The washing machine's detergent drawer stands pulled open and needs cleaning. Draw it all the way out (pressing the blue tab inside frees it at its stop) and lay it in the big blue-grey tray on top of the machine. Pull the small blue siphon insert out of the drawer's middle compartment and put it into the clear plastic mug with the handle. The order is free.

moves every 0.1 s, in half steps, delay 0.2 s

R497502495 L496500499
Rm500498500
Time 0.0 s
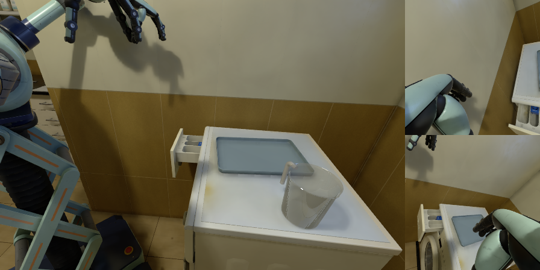C529 R451505361500600500575500566096t515488623i521606624m504606625r487607622e431506276 L449508464500600500425500434096t515512623i521394624m504394625r487393622e358476488

R497500495i498500500m500481499r500489501 L497498497
Ri496500500m500456485r500458494
Ri495500500m502444462r502436467
Ri496500500m502457456r503447447
Rm502480467r502475456
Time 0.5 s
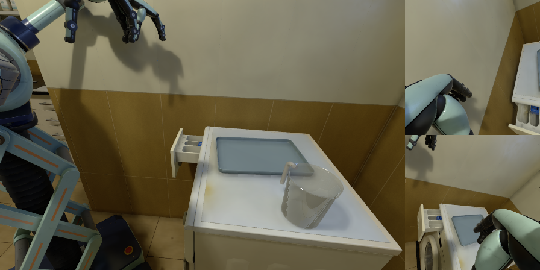C529 R451505361500600500575500566087t515488623i518605624m504574619r487580621e431506276 L449508464500600500425500434096t515512623i521394624m504394625r487393622e358476488

Rr501495477
Rm500498493r500499493
Ri500497501m500500495r500500495
R506522500500502500500t500503501i500492502r500501496
R519554509501508499500t500507501i500488501e528526514
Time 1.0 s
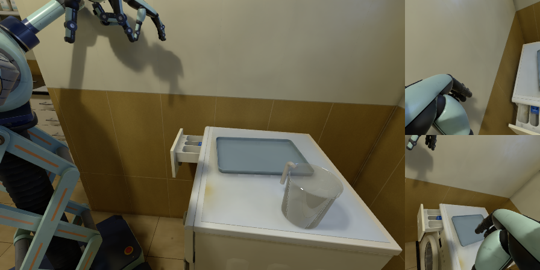C529 R451505361500600500575500566071t515488623i515605624m506543576r490539569e431506276 L449508464500600500425500434096t515512623i521394624m504394625r487393622e358476488

R531576519501510499500t500510501i500488500e510518504
R537586525500512497500t500511501i500489500e490494494
R538594526500512497500t500511500i500490500e500494500
R539596529501512496500t500511500i500489500e525504514
R539596532502512494500t500511500i500489500e548518530
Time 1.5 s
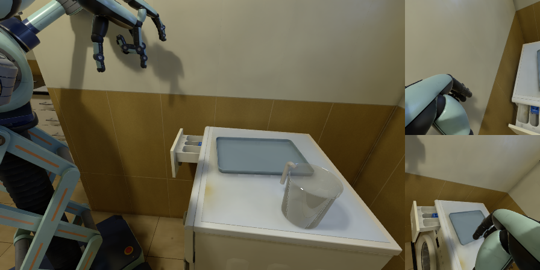C529 R459523368501600500581500559050t515501625i516587625m506543574r490540566e429508274 L449508464500600500425500434096t515512623i521394624m504394625r487393622e358476488

R539596537501514496500t500511500i500489500
R538596545501516496500t500511500i500490500
R534594552501516496500t500510500i500495500
R529588558502518494500t500509500i500496500
R524584564502522494500t500502499i500495499
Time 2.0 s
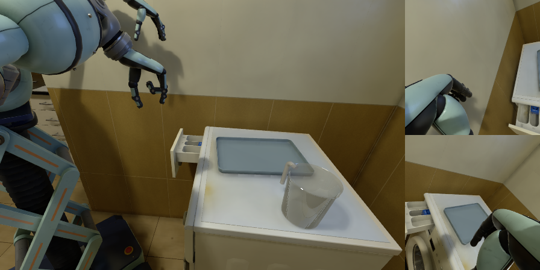C529 R468546378503600500587497549027t515516625i516572625m506543574r490540566e437511279 L449508464500600500425500434096t515512623i521394624m504394625r487393622e358476488

R520580571502524494500t501514497i502481496m500500498r500500498e590646628
R515574580502524494500t500501500i499500500m500500501r501500500
R509568586501524493500t500503500i500499500m500500501r501500500
R504562592501526493500t499496501i498510502r500500501
R500558596502526494500
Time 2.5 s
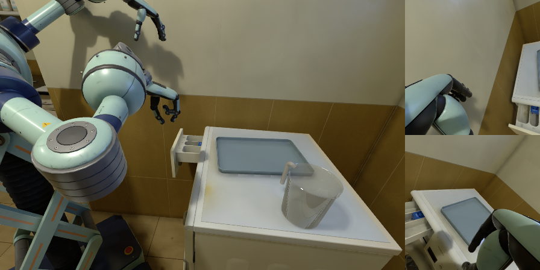C529 R475568399508600501595492530014t515525624i516565625m506543574r491540566e460545311 L449508464500600500425500434096t515512623i521394624m504394625r487393622e358476488

R497556596502526494500
R497554596502528494500e504546634
R496552598502528494500e509506628
R496550598502528494500e509484623
R497550596502526494500e499486622
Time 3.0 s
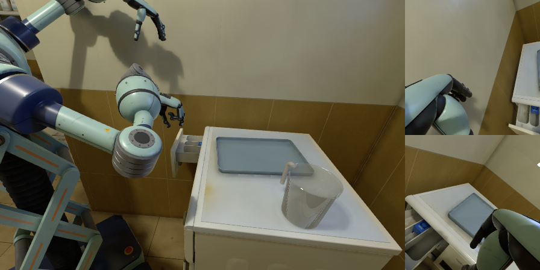C529 R475583425513599500599487506018t515524624i515570625m506543574r490540566e464559344 L449508464500600500425500434096t515512623i521394624m504394625r487393622e358476488

R497546588501522496500e488496610
R496528553500514497500e487502572
Re493502529
hold
hold
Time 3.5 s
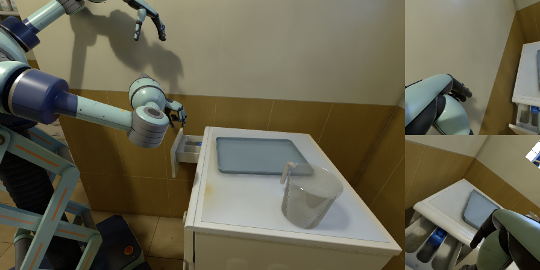C529 R475592443516599498598484490018t515524624i515570625m506543574r490540566e463557364 L449509465500600500425500434096t515512623i521394624m504394625r487393622e358476488

hold
hold
hold
R496498499
hold
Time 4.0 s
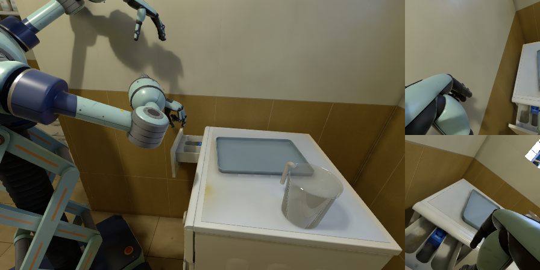C529 R475592442516599498598484490018t515524624i515570625m506543574r490540566e463557364 L449508464500600500425500434096t515512623i521394624m504394625r487393622e358476488

hold
hold
R496504502
R489532528501500496500
R479562556500498492500e473522564
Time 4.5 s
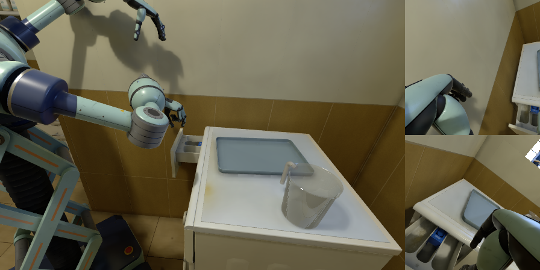C529 R475592442516599498598484490018t515524624i515570625m506543574r490540566e463557364 L449508464500600500425500434096t515512623i521394624m504394625r487393622e358476488

R474578571499498489500e462526579
R477578568499498489500
R480574547501498493500
R486568525501498496500
R488558508
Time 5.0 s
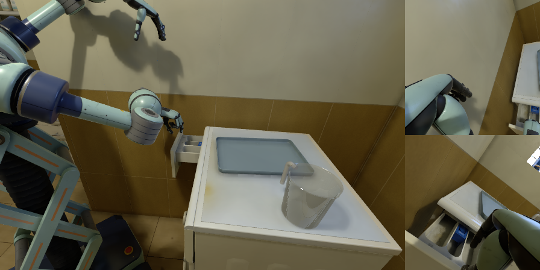C529 R470609457523597497597477491018t515523624i515570625m506543574r490540566e456563377 L449508464500600500425500434096t515512623i521394624m504394625r487393622e358476488

R486548501
R480528498
R472508502
R466498502i500495499e490500520
R463496502i501490499
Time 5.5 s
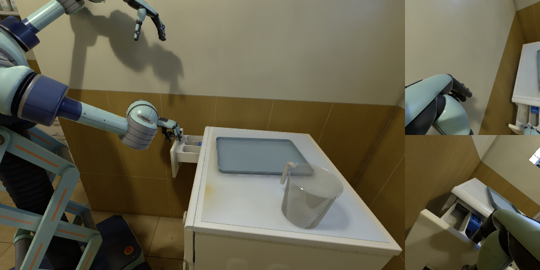C529 R467621459525597498596475491022t515524624i514578626m506543574r490540566e450570381 L449508464500600500425500434096t515512623i521394624m504394625r487393622e358476488

R466490502i502485498
R477482501i502486498
R494464500i501484498
R510448498i501481497
R532444497500500494500i502480497
